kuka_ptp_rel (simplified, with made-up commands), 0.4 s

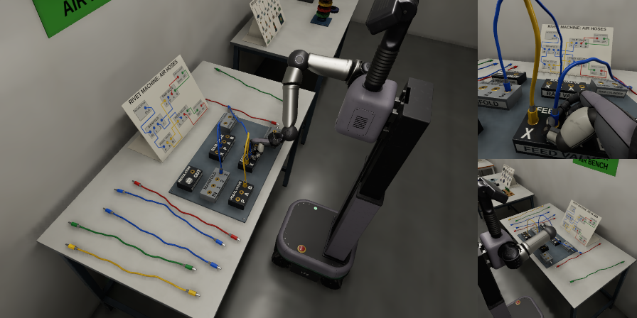R joints 98 -6 43 109 13 65 9, 420 177 47, 21 68 -71, 97 -26 4, 3, tips 21 28 90, 15 49 91, 6 38 53, -8 36 47. Torso joints 825. Base. Camera 117 1070 1118, 24 -61 -76, -91 -41 4

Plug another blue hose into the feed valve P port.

PTP_REL {A1 1.33, A2 1.71, A3 -0.55, A4 3.40, A5 -1.32, A6 1.69, A7 0.76}
GRIP(11.5)
SET_thumb({thumb_x 0.2, thumb_y -14.3, thumb_z 4.2})
SET_index({index_x -2.2, index_y 14.5, index_z 4.2})
SET_middle({middle_x 0.0, middle_y -0.5, middle_z 1.0})
SET_ring({ring_x 0.0, ring_y 0.0, ring_z 1.0})
